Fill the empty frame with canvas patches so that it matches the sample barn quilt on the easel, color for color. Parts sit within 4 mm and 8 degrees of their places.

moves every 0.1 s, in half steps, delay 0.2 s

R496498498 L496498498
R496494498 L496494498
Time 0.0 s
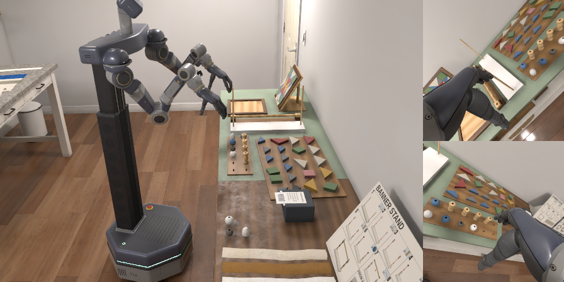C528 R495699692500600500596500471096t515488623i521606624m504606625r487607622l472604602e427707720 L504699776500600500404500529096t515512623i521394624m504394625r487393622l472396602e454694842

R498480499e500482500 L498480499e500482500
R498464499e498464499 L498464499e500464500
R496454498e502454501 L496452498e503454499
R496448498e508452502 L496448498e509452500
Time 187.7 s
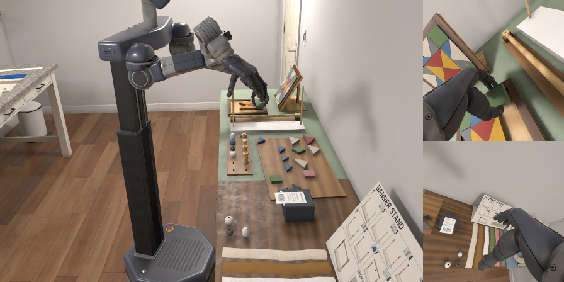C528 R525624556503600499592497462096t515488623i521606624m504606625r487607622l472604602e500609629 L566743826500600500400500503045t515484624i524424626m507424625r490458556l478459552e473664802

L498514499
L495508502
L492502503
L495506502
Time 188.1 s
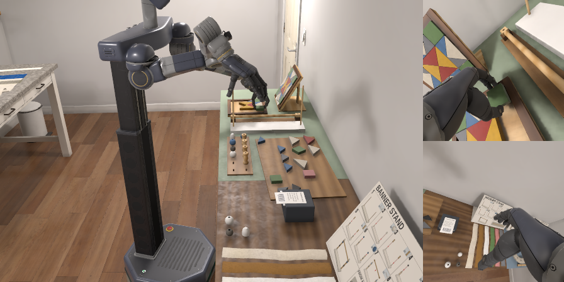C528 R525624556503600499592497462096t515488623i521606624m504606625r487607622l472604602e500609629 L566747826500600500400500503045t515484624i524424626m507424625r490458556l478459552e475666800

L496510498
L497508496
L498502499
hold
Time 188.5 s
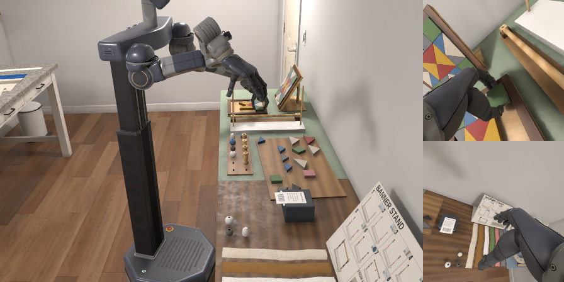C528 R525624556503600499592497462096t515488623i521606624m504606625r487607622l472604602e500609629 L565749827500600500400500503045t515484624i524424626m507424625r490458556l478459552e475667799

hold
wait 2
L496496498
hold
hold
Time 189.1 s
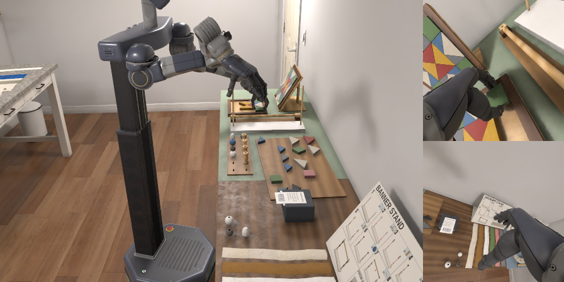C528 R525624556503600499592497462096t515488623i521606624m504606625r487607622l472604602e500609629 L565749827500600500400500503045t515484624i524424626m507424625r490458556l478459552e475667799

hold
Lt501494500i500503500m500503499r500499500
Lt500501500i500501500m500501500r500500499
Lt500501500i500498500m500498500r500501500
Lt500502500i500497500m500497500r500501500
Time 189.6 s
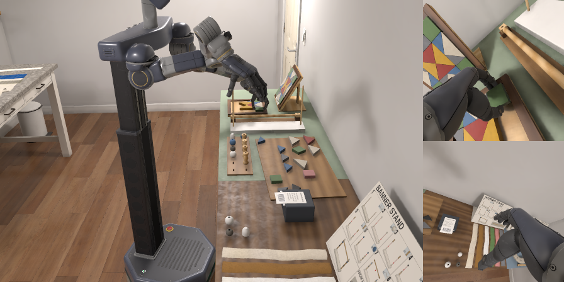C528 R525624556503600499592497462096t515488623i521606624m504606625r487607622l472604602e500609629 L565749827500600500400500503046t515485624i524424626m507424625r490458556l478459552e475667799

Li500497500m500497500
Lr500499500
Li500499500m500499500r500500503l500501503
hold
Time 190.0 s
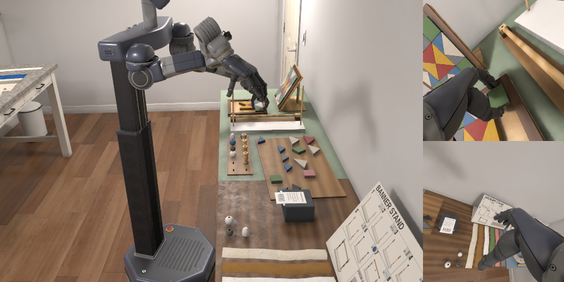C528 R525624556503600499592497462096t515488623i521606624m504606625r487607622l472604602e500609629 L565749827500600500400500503051t515487624i524421626m507421625r490459556l478459552e475667799

Lr500501507l501502504
Ll501501505
hold
L498488499t500495500i500505500m500505500r500500503l500500503
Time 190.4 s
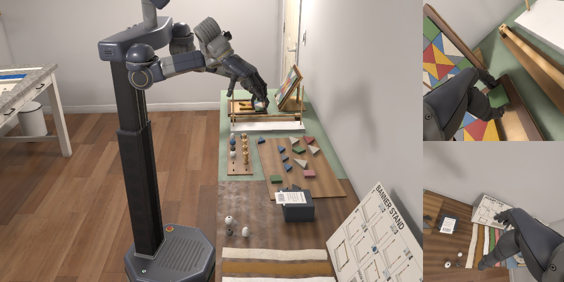C528 R525624556503600499592497462096t515488623i521606624m504606625r487607622l472604602e500609629 L565749827500600500400500503051t515487624i524420626m507420625r490460563l479461556e475667799

L498468499e493478514
L496442498t500495500i500506500m500505500e483462525
L496418498t500496500m500503500e476454528
L502408479i499503499m500502499e478446529
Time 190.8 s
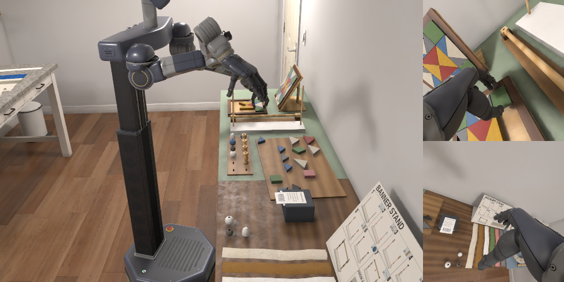C528 R525624556503600499592497462096t515488623i521606624m504606625r487607622l472604602e500609629 L565743827500600500400500503042t515482624i524425626m507425625r490460566l478461559e473662802

L509412448i500501500m500501500e482438527
L515434418t500498500i500502500m500502500e496444521
L522464395t500494499i500503500m500504500r500500498l501500498e510454512
L524488382500500500500t500499500i500499500m499500500r500500501l501500500e533462506
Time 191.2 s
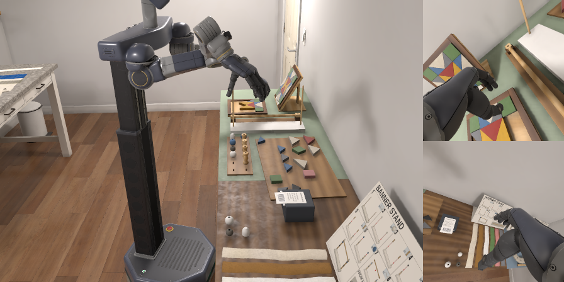C528 R524624556503600499592496462096t515488623i521606624m504606625r487607622l472604602e500609629 L567725816500600500400500503037t515480624i524428625m507427625r490460566l478461559e468650808

L525498380m500499500r500500501
L525504380m500498500l500500501
L525508380
L523508381t500501500
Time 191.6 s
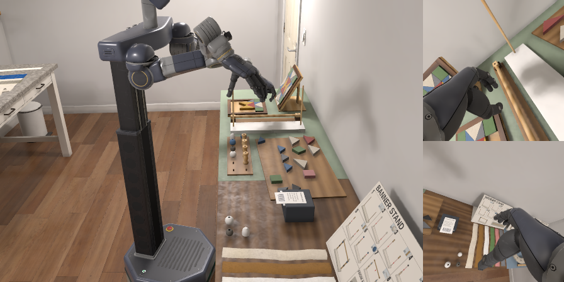C528 R525624556503600499592497462096t515488623i521606624m504606625r487607622l472604602e500609629 L573724790500600501400500503035t515478624i524427625m506428625r490460566l479461559e476643808

L523508381
L523508381e559534467
L521510380e562534462
L518510381500498500500e564538454
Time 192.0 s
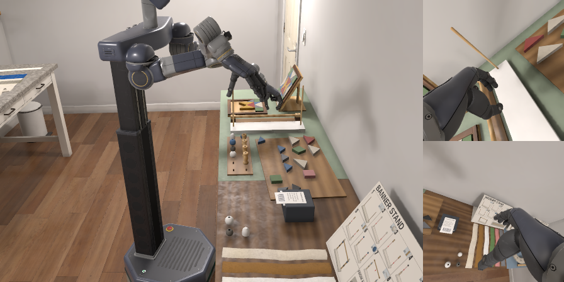C528 R525624556503600499592497462096t515488623i521606624m504606625r487607622l472604602e500609629 L579727764500600500400500503036t515479624i524427625m506428625r490460566l479461559e488650803

L515510379500494500500e563540447
L510508379500494500500e564536441
L506508379500494500500e563534434
L503508380501494498500e560530427
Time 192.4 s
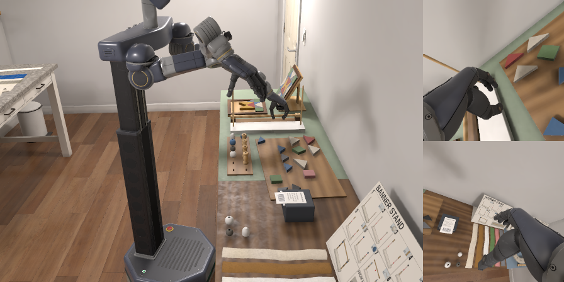C528 R525624556503600499592497462096t515488623i521606624m504606625r487607622l472604602e500609629 L582729737499600500400499500036t515479624i524427625m506428625r490460566l479461559e502658791

L498510380501494498500e559524420
L497510379500494500500e555520414
L497510379500494500500e552518407
L497510379e547512403
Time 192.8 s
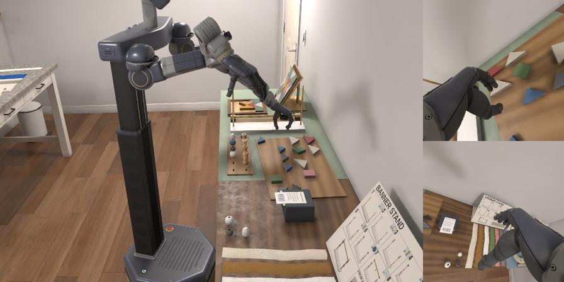C528 R525624555503600499592497462096t515488623i521606624m504606625r487607622l472604602e500609629 L583731710500600501400500495036t515479624i524427625m506428625r490460566l479461559e514664774

L494510380e540508399
L494510380e531504395
L493512382e523500388
L493516382e515498382
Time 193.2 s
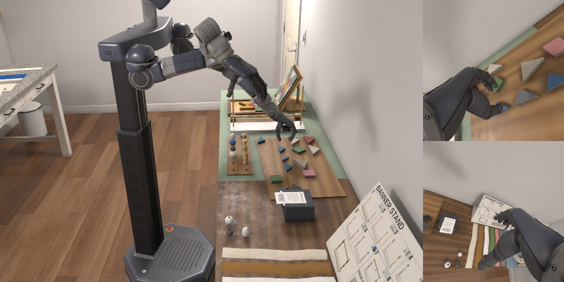C528 R525624555503600499592497462096t515488623i521606624m504606625r487607622l472604602e500609629 L582734683499600501400499493036t515479624i524427625m506428625r490460566l479461559e523666752

L493520382e505498377
L493530404e493502391
L495542444e486508423
L498538479e486510457
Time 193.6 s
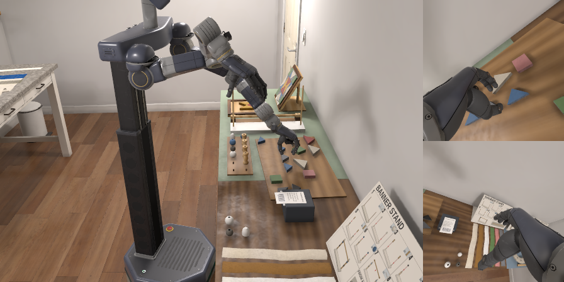C528 R525624555503600499592497462096t515488623i521606624m504606625r487607622l472604602e500609629 L581740658499600501400499493036t515479624i524427625m506428625r490460566l479461559e524666726

L497518496
hold
hold
hold
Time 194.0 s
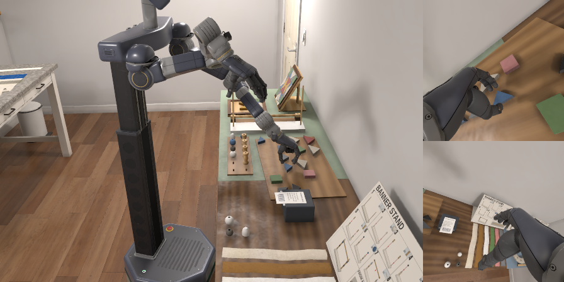C528 R524624555503600499592497462096t515488623i521606624m504606625r487607622l472604602e500609629 L580745655500600501400500493036t515479624i524427625m506428625r490460566l479461559e522667721

hold
hold
L498500504
L500500504
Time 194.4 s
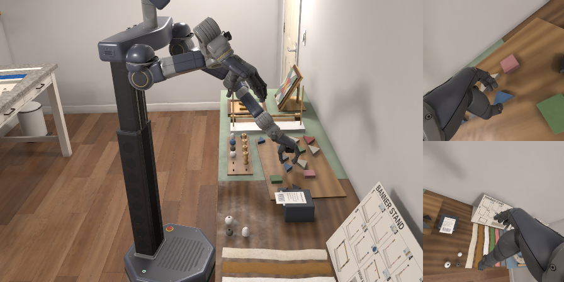C528 R524624555503600499592497462096t515488623i521606624m504606625r487607622l472604602e500609629 L580745655500600501400500493036t515479624i524427625m506428625r490460566l479461559e522667721

hold
hold
hold
L499510502498498499500
L501520503
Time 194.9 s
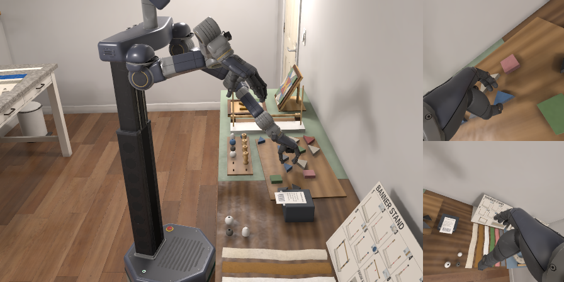C528 R524624555503600499592497462096t515488623i521606624m504606625r487607622l472604602e500609629 L581745655500600501400500493036t515479624i524427625m506428625r490460566l479461559e522667721

L501522503
L501520503
L497514501
L496506503
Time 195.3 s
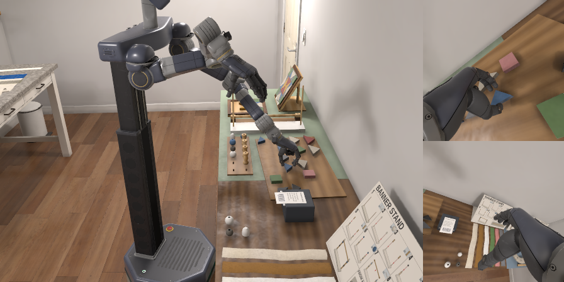C528 R524624555503600499592497462096t515488623i521606624m504606625r487607622l472604602e500609629 L581750655500600500400500493036t515479624i524427625m506428625r490460566l479461559e520669718

hold
hold
hold
Lt500496500i500505500m500504500
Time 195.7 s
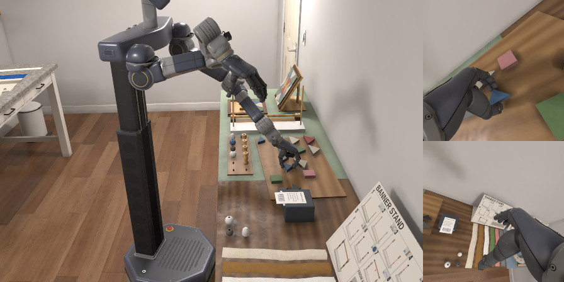C528 R524624555503600499592497462096t515488623i521606624m504606625r487607622l472604602e500609629 L581751655500600500400500493036t515479624i524427625m506428625r490460566l479461559e520669718

Lt500495500m500505500
Li500505500m500505500
Lt500496500i500505500m500505500
Lt500496500i500506500m500505500
Lt499500500i500501500m500501500
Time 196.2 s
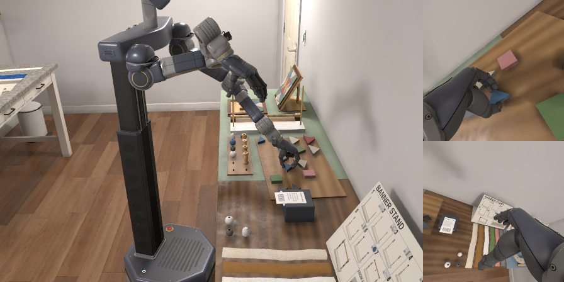C528 R524624555503600499592497462096t515488623i521606624m504606625r487607622l472604602e500609629 L581751655500600500400500493027t515475624i524432626m506432625r490460566l479461559e520669718

Lt500495499i499502499m500501499r500500499
Lt501490497i499503498m500503498r500500497l500500498
Lt501487497i499505498m500505498l501500497
Lt501489497r500500497
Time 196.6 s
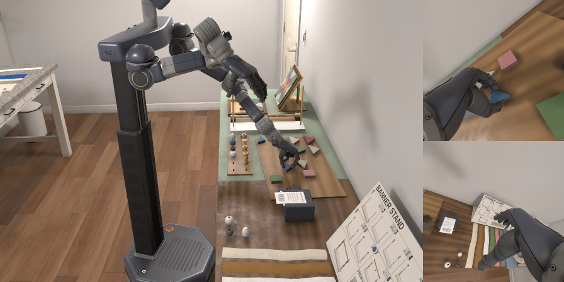C528 R524624555503600499592497462096t515488623i521606624m504606625r487607622l472604602e500609629 L581751655500600500400500493025t515474625i524434625m506434625r490460566l479461559e520669718

Li499506499r500500497l501499497
Lr500500497
Lm500506498r500500497l500500498
L497496501r500500497l500500498
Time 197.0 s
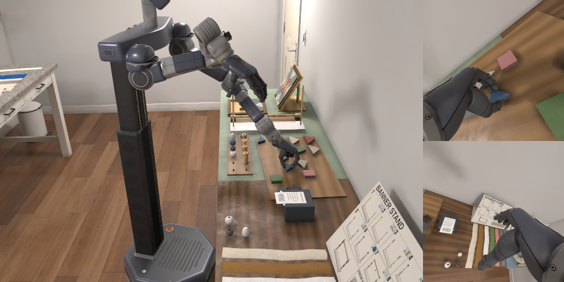C528 R524624555503600499592497462096t515488623i521606624m504606625r487607622l472604602e500609629 L581751655500600500400500493023t515473624i524434625m506434625r490460562l479460556e520669718

L497480501
L499458502500502500500r500499497l500499498
L500432504500516500500e524476541
L497414505500532500500e529468562
